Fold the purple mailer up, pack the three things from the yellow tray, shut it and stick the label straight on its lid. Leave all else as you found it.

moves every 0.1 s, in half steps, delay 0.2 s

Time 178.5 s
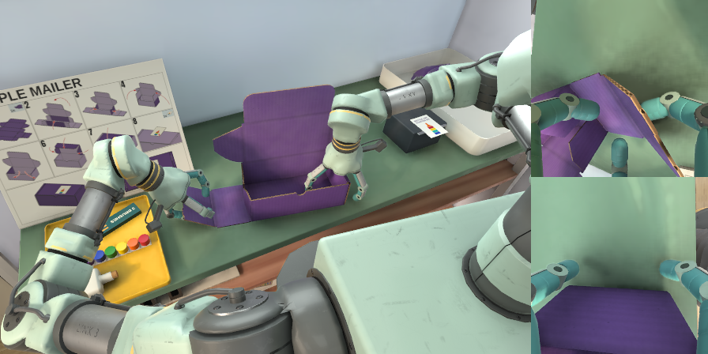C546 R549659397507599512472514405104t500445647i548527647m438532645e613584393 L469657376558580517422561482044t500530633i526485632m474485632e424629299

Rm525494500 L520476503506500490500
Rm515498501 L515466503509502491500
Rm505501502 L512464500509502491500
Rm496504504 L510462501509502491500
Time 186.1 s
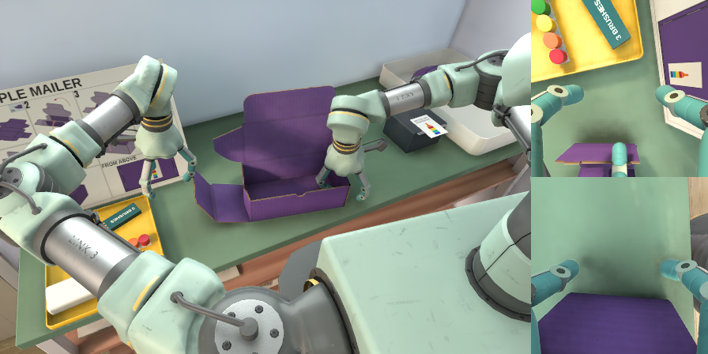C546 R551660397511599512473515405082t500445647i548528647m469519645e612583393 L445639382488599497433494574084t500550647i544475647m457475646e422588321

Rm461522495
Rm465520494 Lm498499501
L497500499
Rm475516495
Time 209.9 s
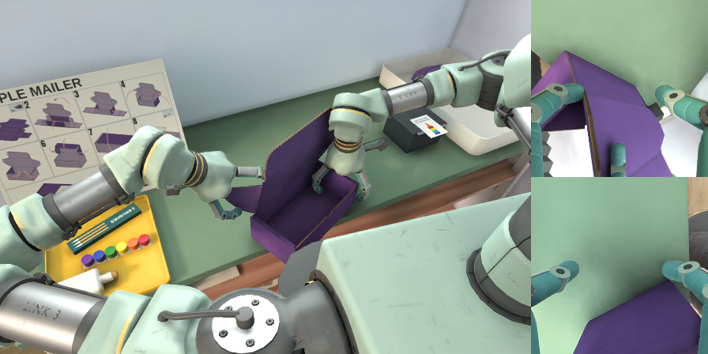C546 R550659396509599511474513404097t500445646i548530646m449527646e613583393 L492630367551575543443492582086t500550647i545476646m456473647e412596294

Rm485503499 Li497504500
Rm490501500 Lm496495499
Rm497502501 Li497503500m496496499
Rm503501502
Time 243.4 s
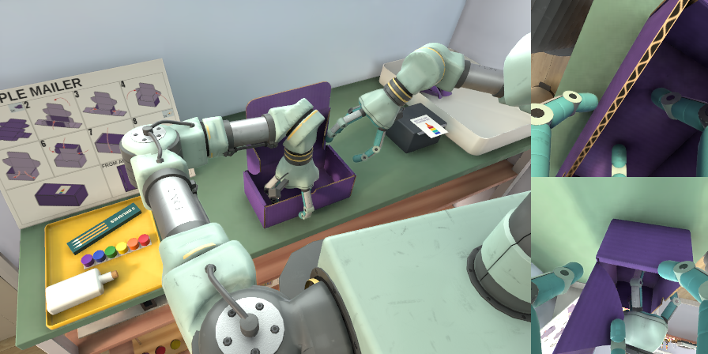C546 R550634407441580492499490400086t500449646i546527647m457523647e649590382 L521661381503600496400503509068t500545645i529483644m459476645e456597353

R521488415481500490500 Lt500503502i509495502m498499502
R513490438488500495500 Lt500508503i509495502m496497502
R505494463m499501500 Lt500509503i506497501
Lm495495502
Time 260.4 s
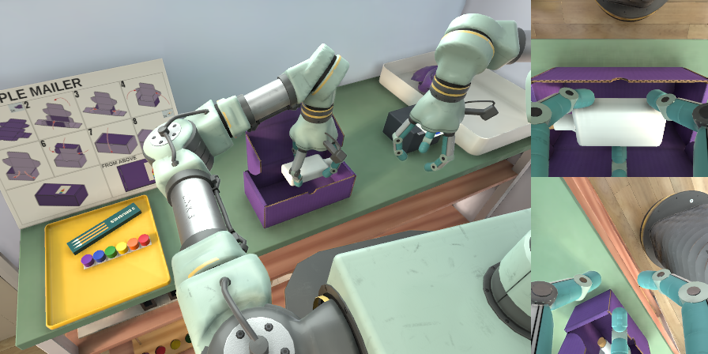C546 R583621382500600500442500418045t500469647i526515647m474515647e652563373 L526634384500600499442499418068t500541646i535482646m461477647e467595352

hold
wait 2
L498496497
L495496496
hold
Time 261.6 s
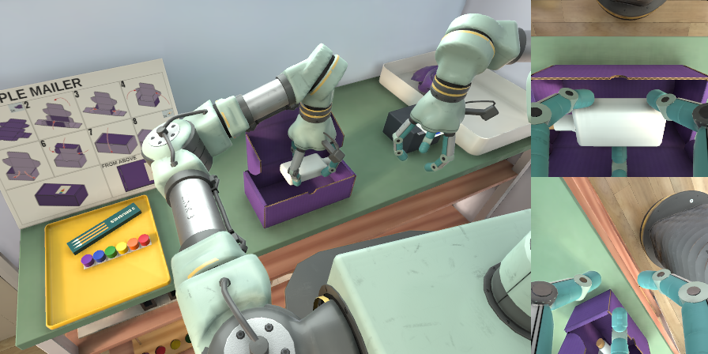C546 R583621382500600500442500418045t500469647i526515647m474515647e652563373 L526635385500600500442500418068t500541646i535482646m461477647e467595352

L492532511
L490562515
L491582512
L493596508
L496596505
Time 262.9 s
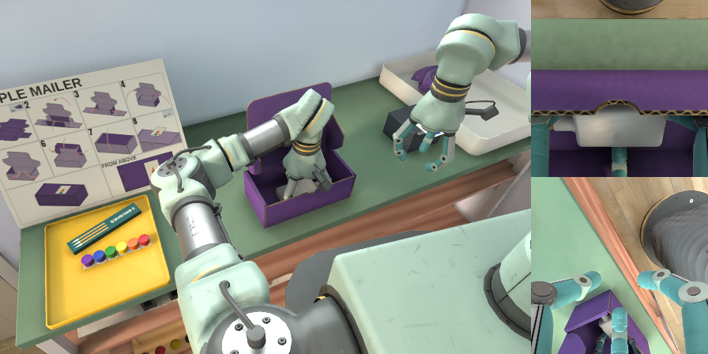C546 R583621381500600500442500418045t500469647i526515647m474515647e652563373 L524658388500600500442500418069t500542647i535482646m460477647e467611349

Lt500504500i503497500m497498500
Lt500509500i508494500m493496500
Lt500507500m493496500
Lt500506500m493496499
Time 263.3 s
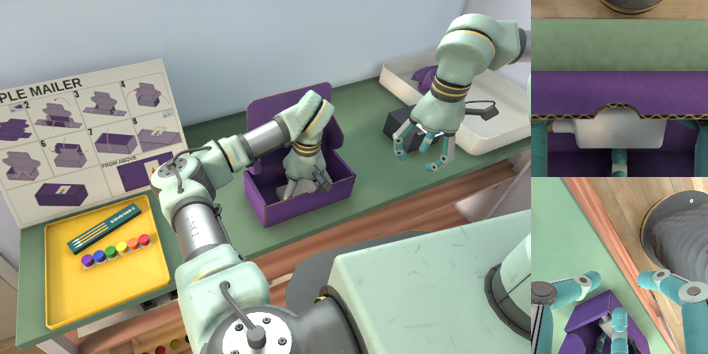C546 R583621382500600500442500418045t500469647i526515647m474515647e652563373 L524659388499600500442500418076t500546647i538479646m457475647e467611349

Li502498500
hold
hold
Lt500500499m500499500
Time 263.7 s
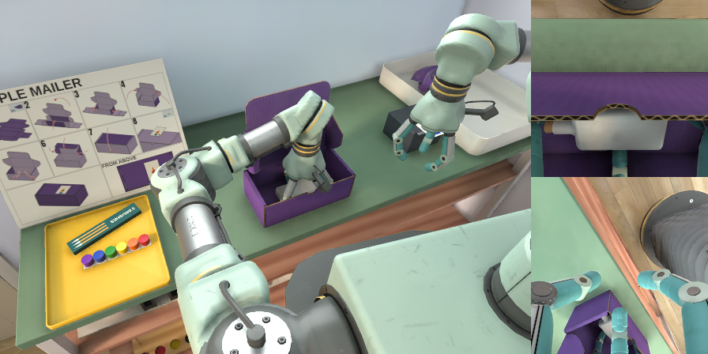C546 R583621382500600500442500418045t500469647i526515647m474515647e652563373 L524659388500600500442500418089t500551647i544475646m451472647e467611349

Lt500496500i495503500m506503500
Lt500492499i490506499m511506500
Lt500491499i489506499m513507499
Lt500504500i505497500m499500500
Li509495501m496498500
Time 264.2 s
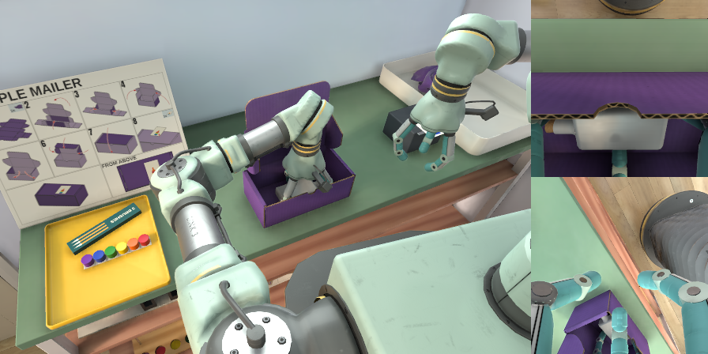C546 R583621382500600500442500418045t500469647i526515647m474515647e652563373 L524659388500600500442500418076t500546646i538478646m458476647e467611349

Lt500507501i509494501m495497500
Lt500502500i503498500m498499500
Lm499499500
hold
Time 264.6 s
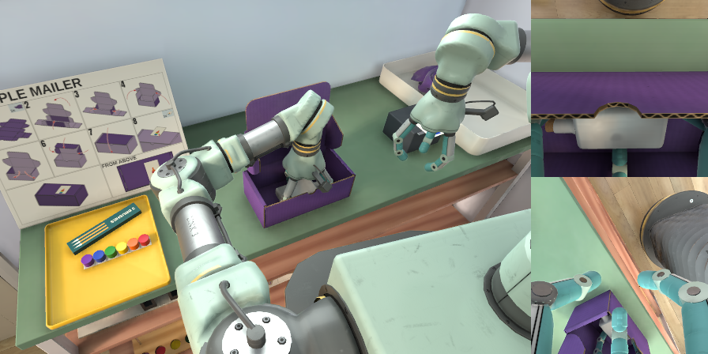C546 R583621382500600500442500418045t500469647i526515647m474515647e652563373 L524659388500600500442500418087t500551647i545474647m456475647e467611349

L501498497
Lt500501500
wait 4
L500464496
L501430493
L501398493
L503394489t500496500i496502500m503502500
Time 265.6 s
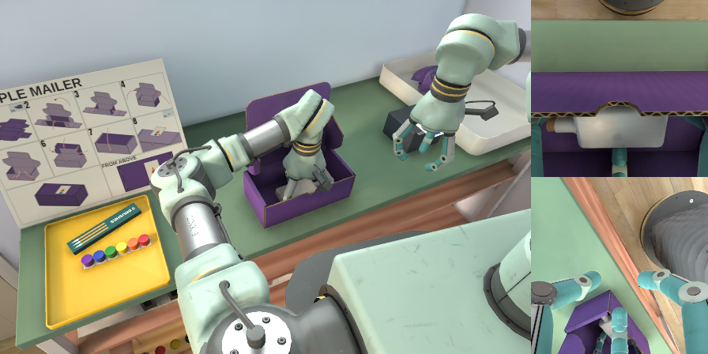C546 R583621382500600500442500418045t500469647i526515647m474515647e652563373 L524655388500600500442500418087t500552646i545474647m455474647e467609349

L508402473t500488500i490506500m510506500
L514414451t500496500i495503500m505503500
L520440420t500498500
L518464396t500499500i499501500m501501500
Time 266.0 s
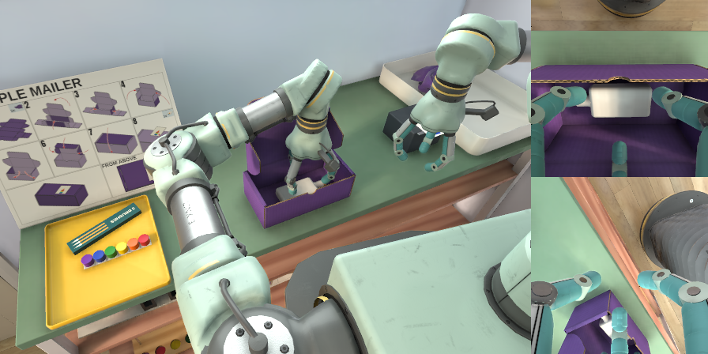C546 R583621382500600500442500418045t500469647i526515647m474515647e652563373 L526639384500600500442500418072t500544647i538478647m462478647e466598352

L493484385498498501500t500493499i493504499m507504499
L459492393498494501500t500497500i497502500m503502500
L421494411498490501500t500498500i497502500m503502500
L398496426500490500500t500493499i492505498m508505498
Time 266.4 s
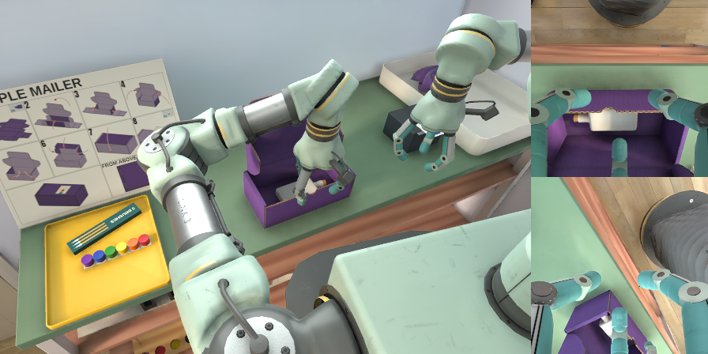C546 R583621382500600500442500418045t500469647i526515647m474515647e652563373 L527634369499600500443500418065t500541646i535480646m465480646e464597351

L385498438500490500500t500498500i497502500m503502500
L381498442500490500500t500501501i502499501m498499501
L380498448498488501500t500503501m496497501
L379498451498488501500
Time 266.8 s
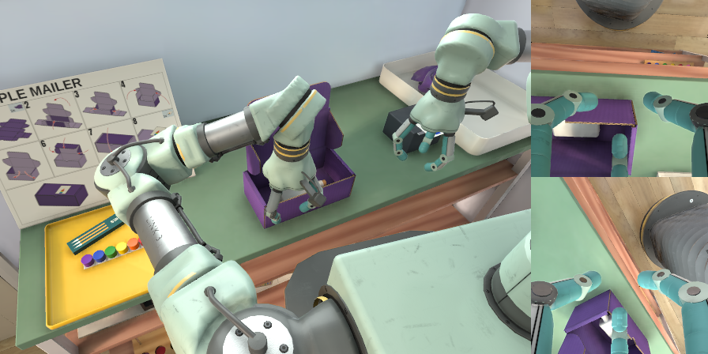C546 R583621382500600500442500418045t500469647i526515647m474515647e652563373 L508634356499600501448500415058t500538646i531482646m468482646e445599339

L377500463498490501500
L374502474500490500500e415500387
L373504493500490500500
L372506505500488500500
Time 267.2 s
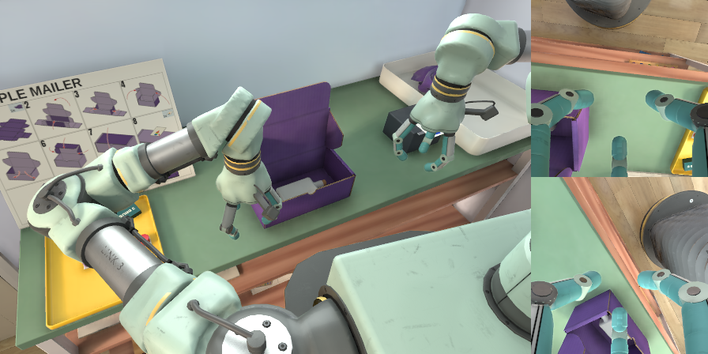C546 R583621382500600500442500418045t500469647i526515647m474515647e652563373 L490634350499600500453500412063t500540647i534481647m466480647e432599326

L372508516500488500500
L373508522500488500500
L374506524501488502500
L374506524501488502500
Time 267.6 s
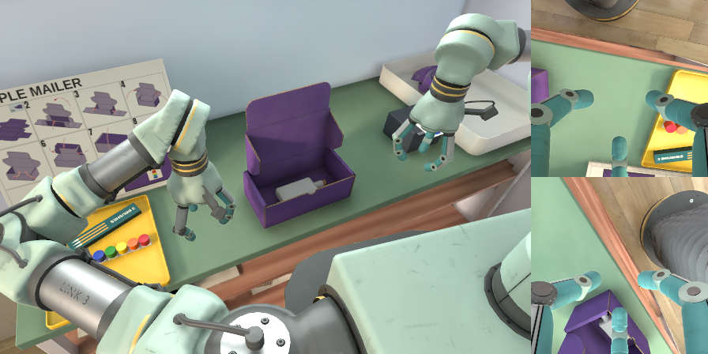C546 R583621382500600500442500418045t500469647i526515647m474515647e652563373 L466636352500600500459500409063t500540647i534481647m466480647e419598304

L374508524501490502500
L375508526501490502500
L375508526501490502500
L377508525501488502500
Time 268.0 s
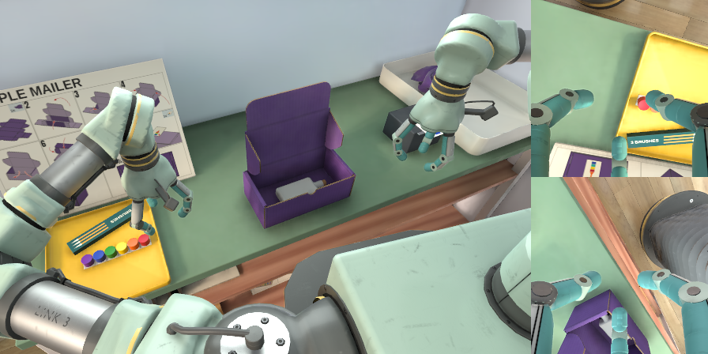C546 R583621382500600500442500418045t500469647i526515647m474515647e652563373 L445638356500600500465500406063t500540647i534481647m466480647e415596295

L375506526501488502500
L378506524501490502500
L395506521501492502500
L417504516501492502500
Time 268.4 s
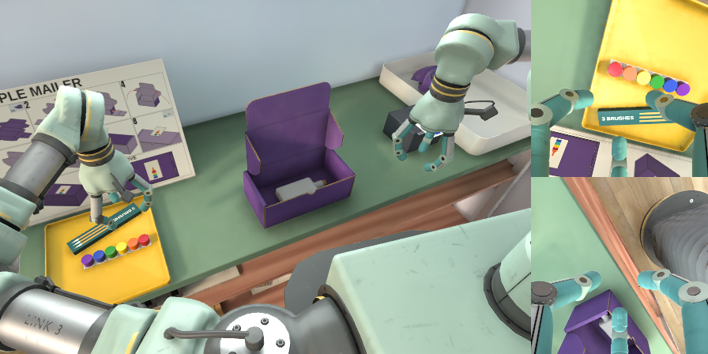C546 R582621382500600500442500418045t500469647i526515647m474515647e652563373 L427639360500600500471500404063t500540647i534481647m466480647e414594292

L450502509
hold
hold
L502496499
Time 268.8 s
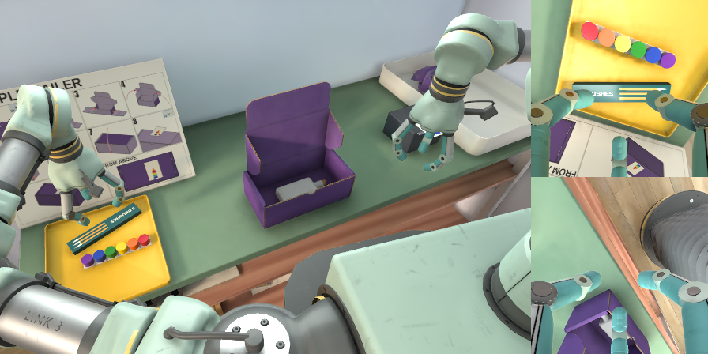C546 R582621382500600500442500418045t500469647i526515647m474515647e652563373 L413640363500600500475500403063t500540647i534481647m466480647e415593293

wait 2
L501516497t500501500i501499500m499500500
L501536497
L500566496
L499582494
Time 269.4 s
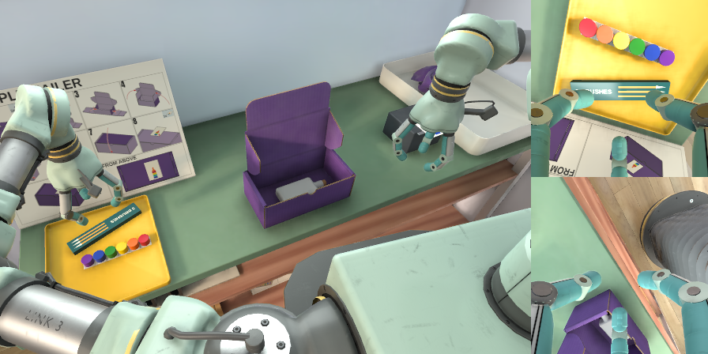C546 R582621382500600500442500418045t500469647i526515647m474515647e652563373 L412641363499600500475500403064t500540647i535480647m466480647e415594293

L500582496
L500568496
L501542497
L501524497
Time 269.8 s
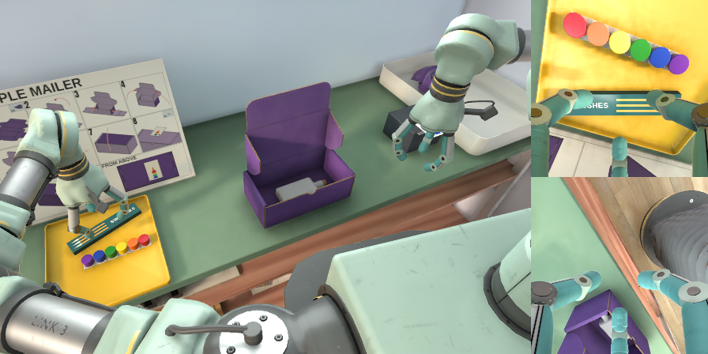C546 R582621382500600500442500418045t500469647i526515647m474515647e652563373 L412655362500600500475500403065t500540647i535480647m465480646e415601292

L502512499
L502508499
hold
hold
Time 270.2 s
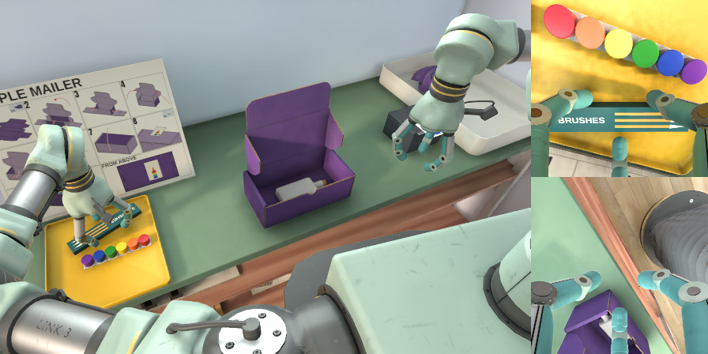C546 R582621382500600500442500418045t500469647i526515647m474515647e652563373 L412659362499600500475500403065t500540647i535480647m465480646e416603292

hold
Lt500491500i492504500m507504500
Lt500498499i497502499m503501499
Lt500494499i492505498m507504499
Lt500491498i488507497m511507497
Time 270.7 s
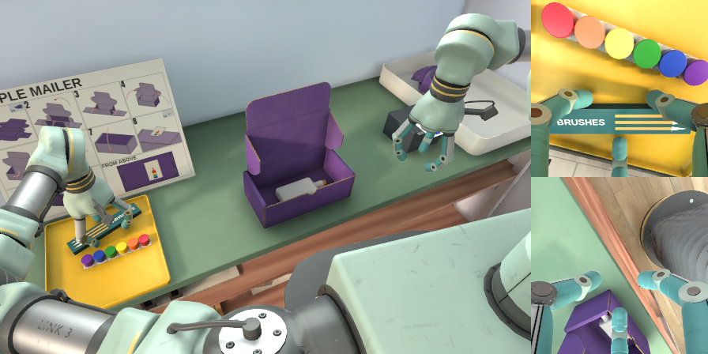C546 R582621382500600500442500418045t500469647i526515647m474515647e652563373 L412660363500600500475500403057t500536647i532481647m468482647e416603292

Lt500490498i488507497m511507497
L502496499t500492498i490505497m510505497
Lt500493498m511505497
L500496500t500494499i491503498m512505497
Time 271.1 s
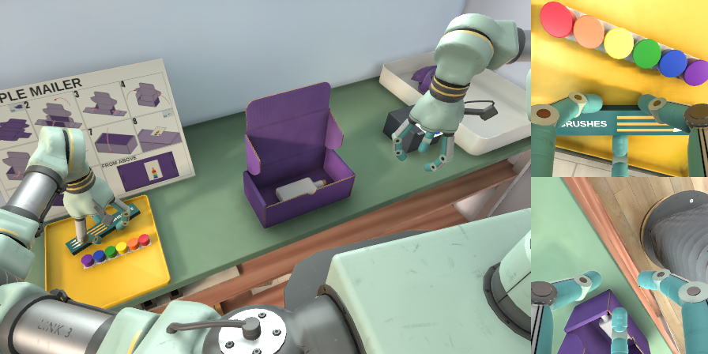C546 R582621382500600500442500418045t500469647i526515647m474515647e652563373 L412660363499600500475500403044t500530645i525487645m473485645e416603292

Lm512506497
L500496500
Li490503497
Li490502497
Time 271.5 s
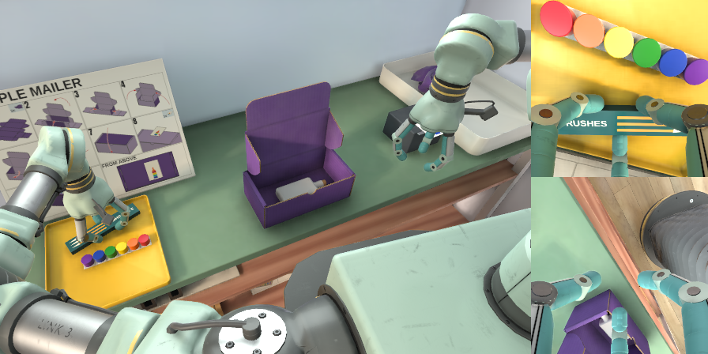C546 R582621382500600500442500418045t500469647i526515647m474515647e652563373 L412660363499600500475500403042t500528646i525487646m473485646e416603292

Lm512506496
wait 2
Li490502497
Li490501497
L504496500
Lm511505496
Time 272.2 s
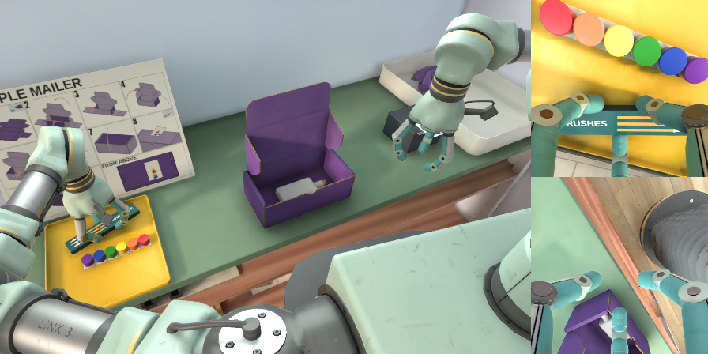C546 R582621382500600500442500418045t500469647i526515647m474515647e652563373 L412660363499600500475500403042t500528646i524487646m473485646e416603292

hold
hold
Lm512506496
hold
hold
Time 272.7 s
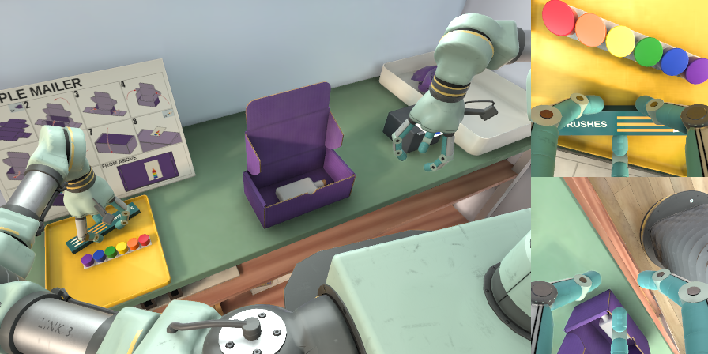C546 R582621382500600500442500418045t500469647i526515647m474515647e652563373 L412660363499600500475500403042t500528646i524486646m473485646e416603292

L503474498m512505496
L503450498
L510416497i490501497m513505496
L523400492500502500500
L552408483500504500500t500496499m512505496
L582430471501508502500t500495498i492505497m511506496
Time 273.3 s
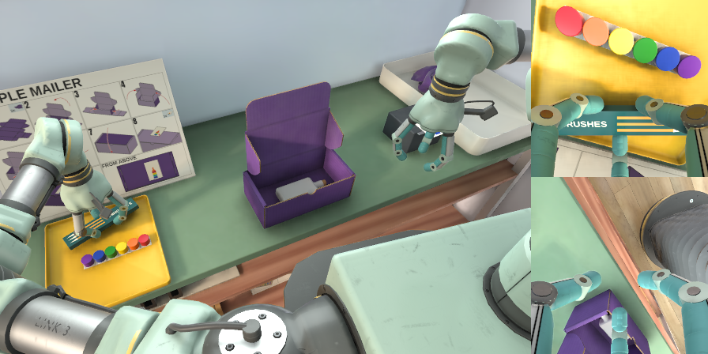C546 R582621382500600500442500418045t500469647i526515647m474515647e652563373 L413652363499600500475500403042t500528646i524486646m473485646e415598292

L605456462501510502500
L615470459503510501500
L618478457503510501500i491503497
L621482458503510501500i491502497
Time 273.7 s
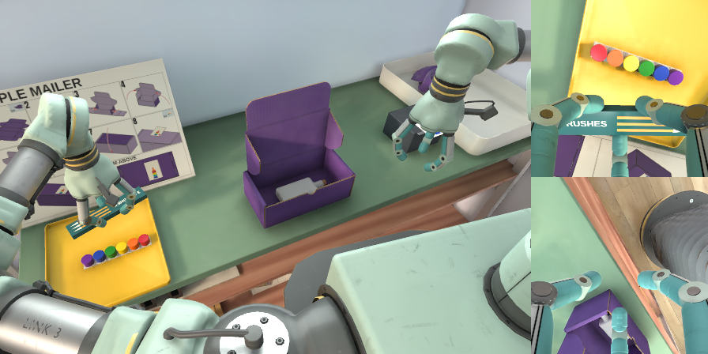C546 R582621381500600500442500418045t500469647i526515647m474515647e652563373 L425641359498600501471501404042t500528645i524488645m473485646e414595289

L621482458501510502500
L621482458500510500500
L619482459500510500500
L619480459502510499500i491501497
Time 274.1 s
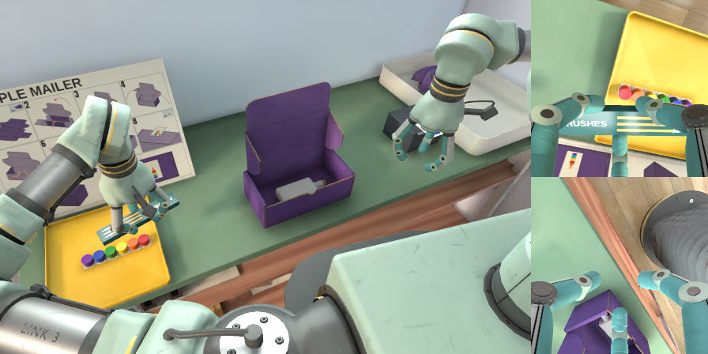C546 R582621381500600500442500418045t500469647i526515647m474515647e652563373 L445638352497600503465502406041t500528645i524488645m473485646e414596291

L619482464503512501500
L620482470503512501500
L623486482503512501500
L623490496501510502500
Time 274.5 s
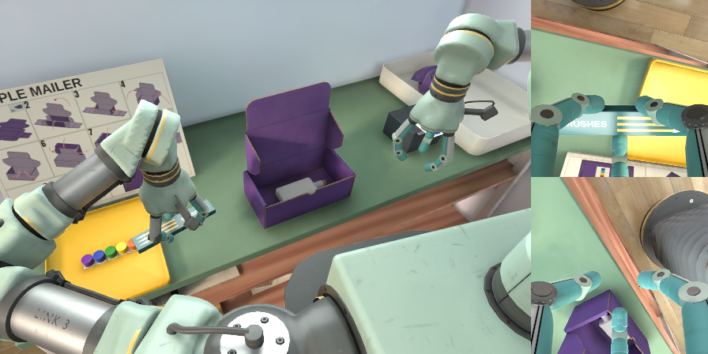C546 R582621382500600500442500418045t500469647i526515647m474515647e652563373 L462636346497600504460502408041t500528645i524487645m473485646e416597297

L622496515501510502500
L621498529501510502500m511507497
L618502540503510501500
L617502545503510501500
